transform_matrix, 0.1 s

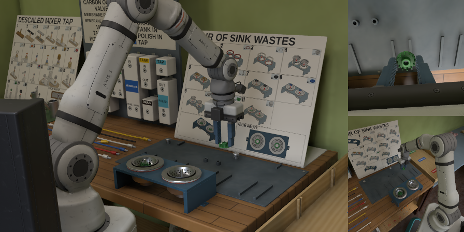R 505 -281 119, 1 -1 -100, -40 -92 0, 35. Camera -828 -525 618, 92 27 -29, 27 -96 -5
matrix: 0.918 -0.397 0.011 0.505 -0.397 -0.918 -0.006 -0.281 0.013 0.001 -1.000 0.119; gripper: 0.035

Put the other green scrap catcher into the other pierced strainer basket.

matrix: 0.918 -0.397 0.008 0.456 -0.397 -0.918 -0.003 -0.249 0.008 -0.001 -1.000 0.120; gripper: 0.029
